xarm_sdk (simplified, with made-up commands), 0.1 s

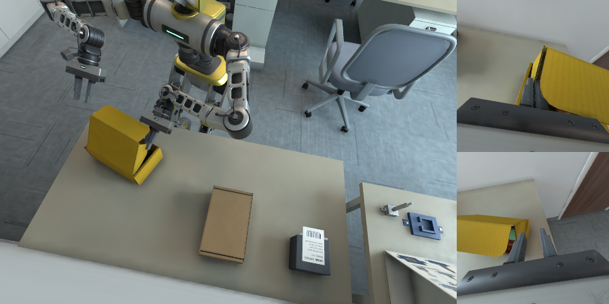R 463 -159 227, 72 12 -68, 28 -95 13, 28. L 468 100 136, 86 5 -50, 10 -99 7, 2. Base. Camera 727 512 916, -45 -16 -88, -49 87 9
right.set_servo_cartesian([463.3, -159.2, 227.4, 169.2, -46.3, 24.4])
right.set_gripper_position(215)
left.set_servo_cartesian([468.0, 100.2, 135.8, 172.2, -59.6, 12.2])
left.set_gripper_position(14)
base.move(0.0, 0.0, 0.0)

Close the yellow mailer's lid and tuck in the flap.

right.set_servo_cartesian([473.7, -141.6, 230.3, 166.8, -37.5, 37.5])
left.set_servo_cartesian([468.1, 100.1, 135.6, 171.7, -59.6, 12.6])
left.set_gripper_position(0)
base.move(0.1, 0.0, 0.0)
